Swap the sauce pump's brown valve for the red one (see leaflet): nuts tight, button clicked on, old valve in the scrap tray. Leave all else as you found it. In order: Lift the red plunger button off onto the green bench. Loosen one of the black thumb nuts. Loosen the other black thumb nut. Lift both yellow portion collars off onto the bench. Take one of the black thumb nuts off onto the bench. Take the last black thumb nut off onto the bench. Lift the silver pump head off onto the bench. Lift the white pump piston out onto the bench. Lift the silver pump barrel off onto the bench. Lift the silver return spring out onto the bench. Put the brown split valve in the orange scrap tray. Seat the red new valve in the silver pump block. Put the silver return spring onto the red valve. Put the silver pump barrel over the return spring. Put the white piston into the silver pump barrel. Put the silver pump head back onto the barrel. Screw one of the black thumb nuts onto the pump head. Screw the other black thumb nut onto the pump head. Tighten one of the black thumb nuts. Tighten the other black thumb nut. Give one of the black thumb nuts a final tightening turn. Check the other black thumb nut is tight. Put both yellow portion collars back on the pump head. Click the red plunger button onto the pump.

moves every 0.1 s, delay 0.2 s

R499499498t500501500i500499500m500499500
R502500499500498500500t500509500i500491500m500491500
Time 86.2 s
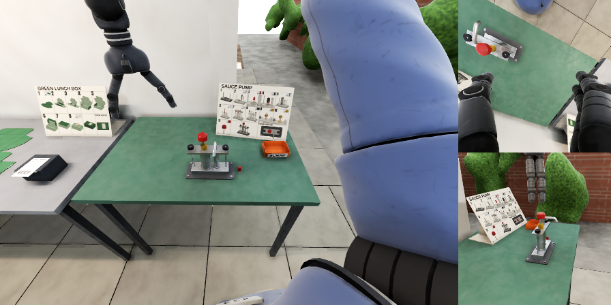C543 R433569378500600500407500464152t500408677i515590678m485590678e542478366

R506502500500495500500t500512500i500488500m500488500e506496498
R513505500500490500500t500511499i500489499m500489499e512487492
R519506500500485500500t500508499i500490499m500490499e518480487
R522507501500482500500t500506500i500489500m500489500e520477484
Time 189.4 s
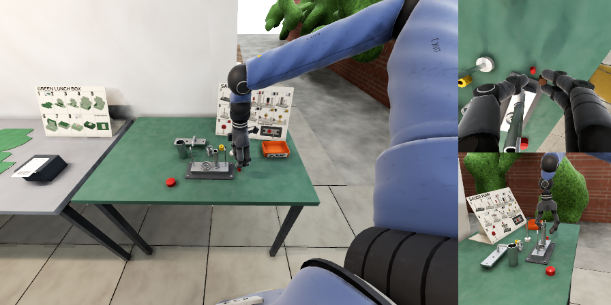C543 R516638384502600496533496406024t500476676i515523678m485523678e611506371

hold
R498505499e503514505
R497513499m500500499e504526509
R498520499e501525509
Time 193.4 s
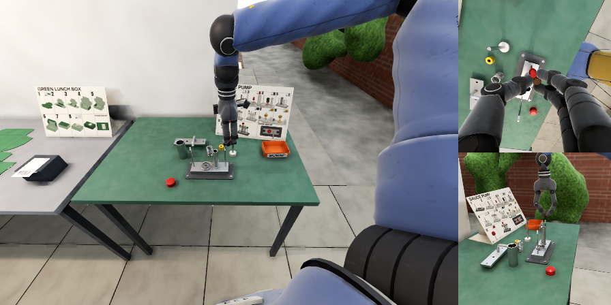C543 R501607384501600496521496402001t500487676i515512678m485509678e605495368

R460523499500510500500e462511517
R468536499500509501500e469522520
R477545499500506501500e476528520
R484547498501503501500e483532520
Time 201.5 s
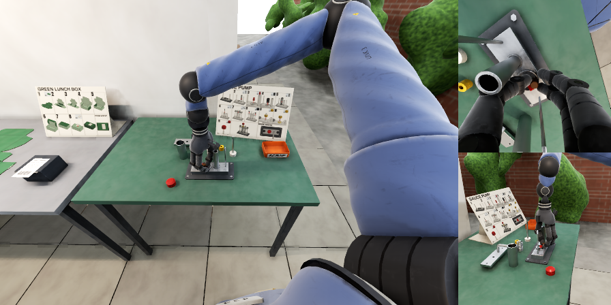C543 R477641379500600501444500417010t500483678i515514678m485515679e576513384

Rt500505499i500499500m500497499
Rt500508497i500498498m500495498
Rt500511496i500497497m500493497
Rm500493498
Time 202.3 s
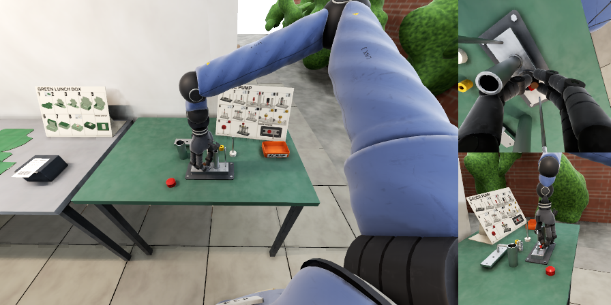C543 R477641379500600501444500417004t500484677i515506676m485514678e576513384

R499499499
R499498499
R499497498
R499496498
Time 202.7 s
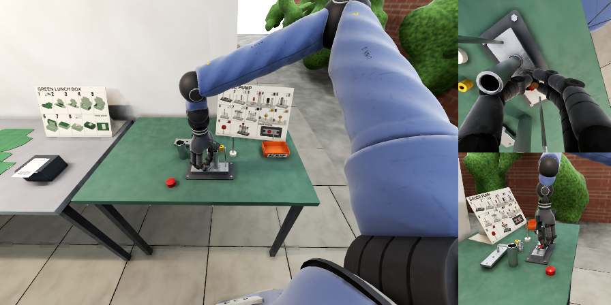C543 R477641379500600501444500417003t500484677i515506675m485514679e576513384

R499494499
R499491499t500505498i500502501m500493497
R499488499t500502500i500503502m500494498
R499486499m500493497
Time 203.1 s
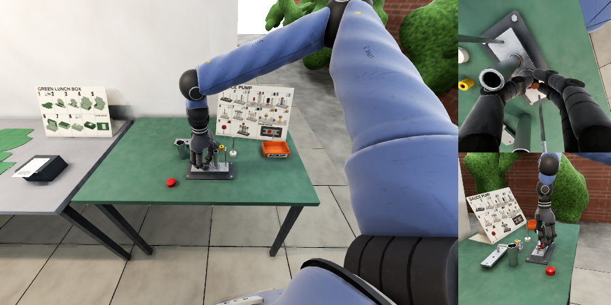C543 R477639379500600500444500417002t500486676i515506676m485516679e577512383

R499485499
R500487498i500501500
R500490498
R499493499
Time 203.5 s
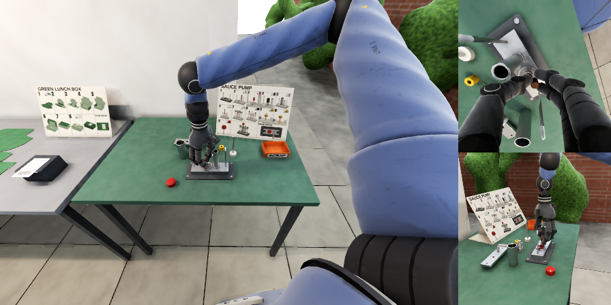C543 R477633379499600500444500417005t500484677i515508677m485515679e578509382

R499496499500500499500
hold
hold
hold
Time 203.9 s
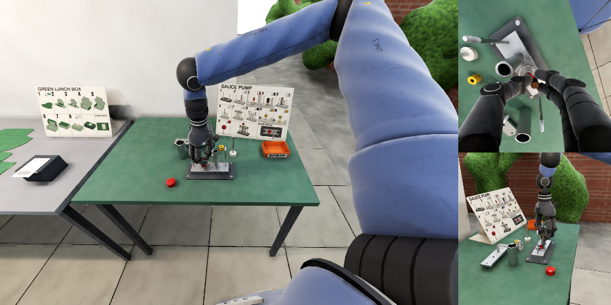C543 R477631379500600500444500417005t500484677i515509677m485515678e578508382

R500489499e503494497
R501478499e507488494
R507466502500502500500e515484490
R516460506500504500500e524480486
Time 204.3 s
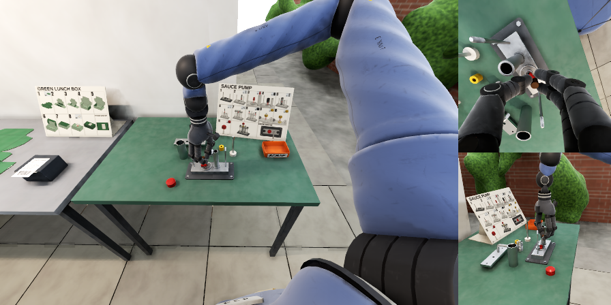C543 R477628379500600500444500417005t500484677i515509677m485515678e579506381

R530466511500506500500t500504498e531473480
R541477516500509499500t500505498i500499500e538480480
R545487518500510499500t500504498m500494498e542496485
R546494519500510500500t500504498e544507488
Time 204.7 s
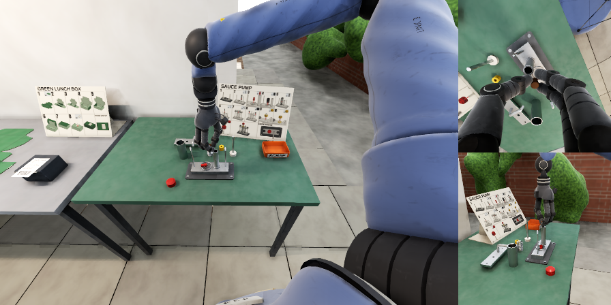C543 R488614384500600501438500422005t500484677i515509677m485515678e589496374

R547499519500511500500e543511489
R548503519500511499500t500503499i500501500e541513489
R546505518500510499500e538515489
R547508518500510499500t500504499i500500499e538517488
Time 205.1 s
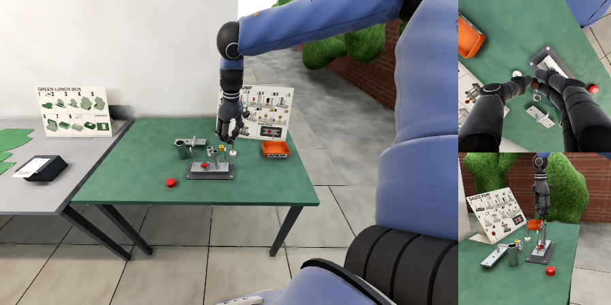C543 R508612393499600500426499433005t500485677i515508677m485515679e608497368

R546510518501510499500e534518489
R545512519501510499500e532519489
R545514519501510499500e531520489
R545516517500510499500t500505498i500499500m500493497e529520489
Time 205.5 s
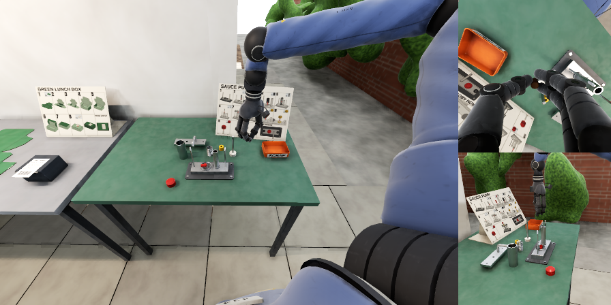C543 R529617402499600500416499446005t500484677i515508676m485515679e625503362

R545517518500510499500t500506497m500492497e527521489
R543520517501510499500t500505498m500493497e525521489
R541523516501510499500t500506498m500492497e524522490
R539527515501509499500i500499500e521527493
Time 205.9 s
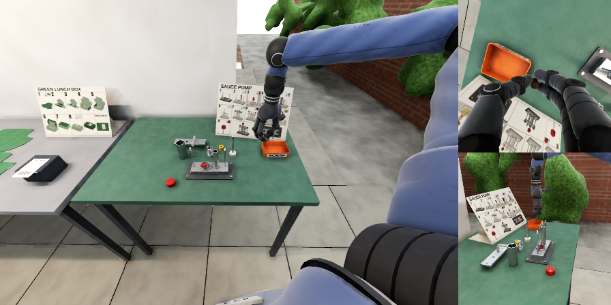C543 R550625411499600499409499459004t500485677i515507676m485515678e638512357

R531531512501506499500t500507498m500491497e515527497
R523533509501505499500i500499500
R511530504
R502524500t500506497m500490496
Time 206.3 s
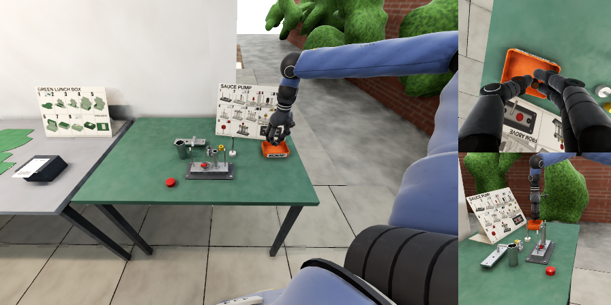C543 R565638417500600499404500470003t500485677i515506676m485515679e647522354

R499514499
R499506498t500505498m500491497
Rt500502499i500502501m500493498
Ri500503501
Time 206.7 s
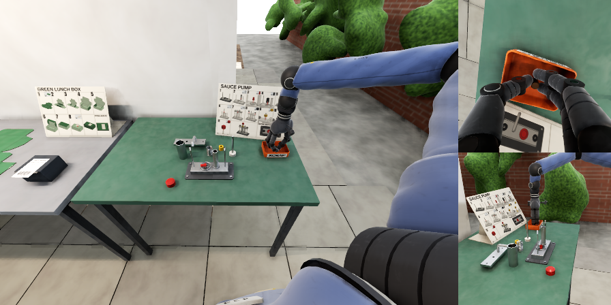C543 R567648418501600500404500472003t500486676i515506676m485515678e648528355

hold
Rm500494498
Rt500502499m500496498
Rt500501500i500499500m500499500
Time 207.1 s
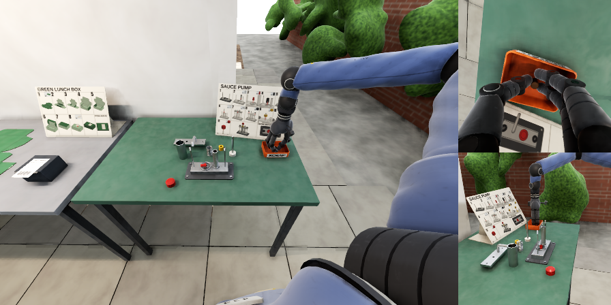C543 R567648418500600500404500472005t500484677i515508677m485515679e648528355

Rt500499500i500500499m500501500
Rt500498500i500502500m500502500
Rt500497500i500504500m500503500
Rt500496500i500505501m500504500
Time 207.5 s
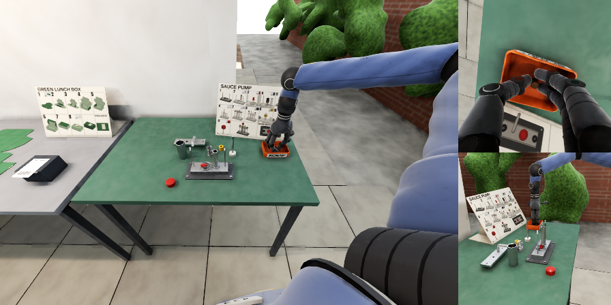C543 R567648418500600500404500472007t500483677i515508677m485516679e648528355

Rt500494500i500511501m500506500
Ri500510501
Rm500503499
Ri500504500
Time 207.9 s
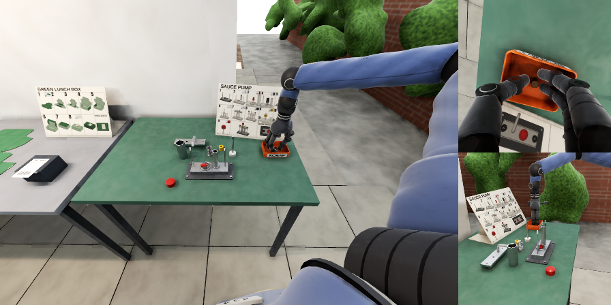C543 R567648418500600500404500472019t500478677i515517678m485521679e648528355

Ri500502500
hold
hold
R499489499
R499479499e501493497
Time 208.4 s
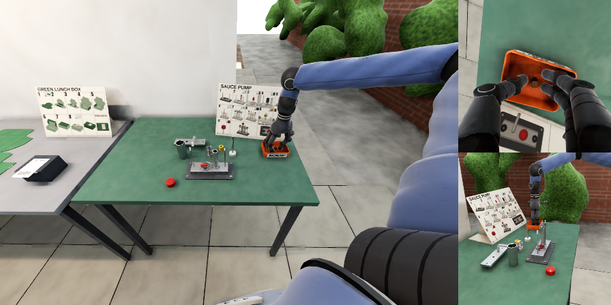C543 R567648418500600500404500472024t500476677i515522678m485523678e648528355

R497467498e500488496
R492459496500498500500e498486497
R479460492500495500500e491483502
R466466487499492500500e482481509
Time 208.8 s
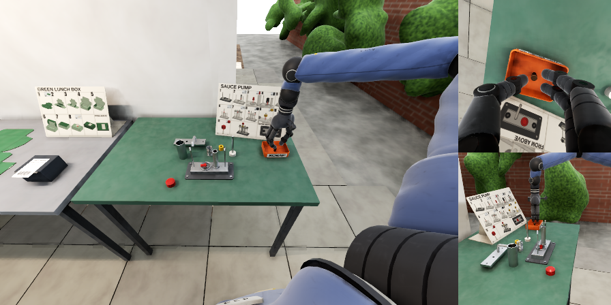C543 R566638418500600501404500471024t500476677i515522678m485523678e649525353

R458473485499490499500e477481513
R456476485500490499500e475481513
R456479484500490500500e474483513
R455480483499489501500e473483513
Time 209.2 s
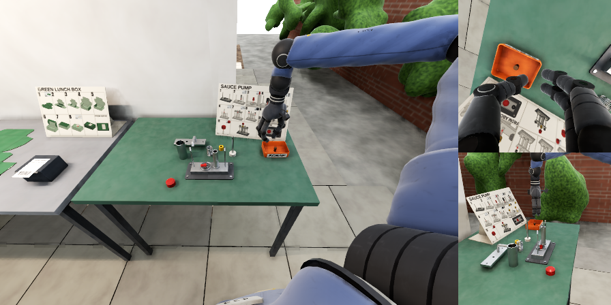C543 R551624412501600501409501459024t500476677i515522678m485523678e642516356

R455482483499489501500e472484513
R454483483500490500500e470486513
R453485483500490500500e469487513
R453485483499489501500e468486512
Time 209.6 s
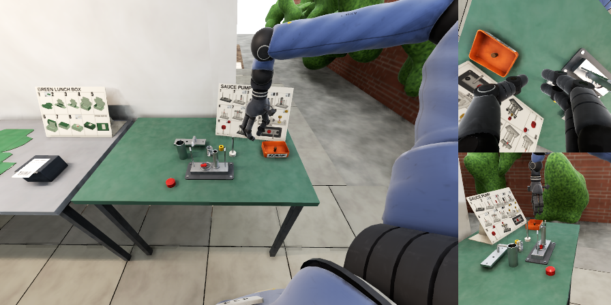C543 R532616405500600501416501445024t500476677i515522678m485523678e629507361

R453485483499488501500e467486511
R453487482500489500500e465487511
R452488482500489501500e463489511
R452489483500489501500e463490510
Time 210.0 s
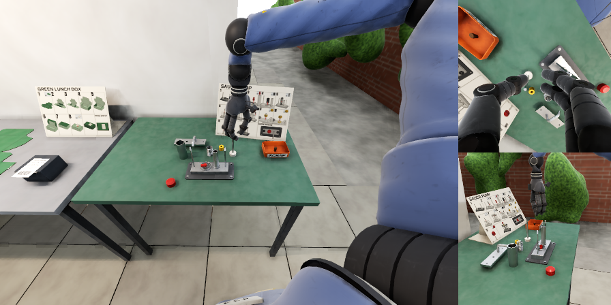C543 R511610398501600500427501432024t500476677i515522678m485523678e614499367

R453492483500489501500e462492509
R452494482500489500500e460493509
R453497482500489500500e459496509
R455503483499489501500e461499509
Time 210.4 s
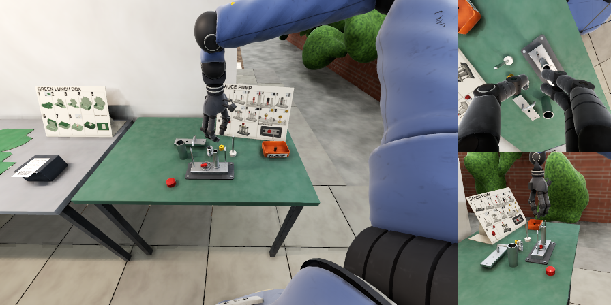C543 R490606391500600501440501420024t500476677i515522678m485523678e595493371

R468513488499492501500
R480522492500495501500
R492529496
R498532499
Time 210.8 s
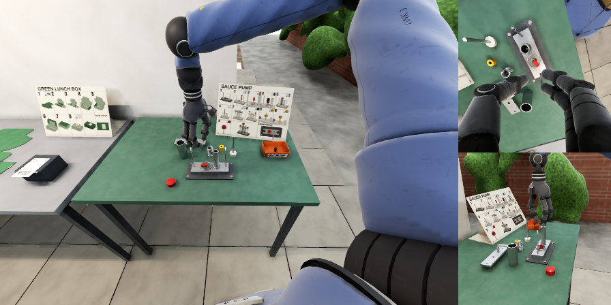C543 R473610385501600500452500412024t500476677i515522678m485523678e578492374

R500533499e497520510
R499532498e496519509
R499531498e496520509
R500528498
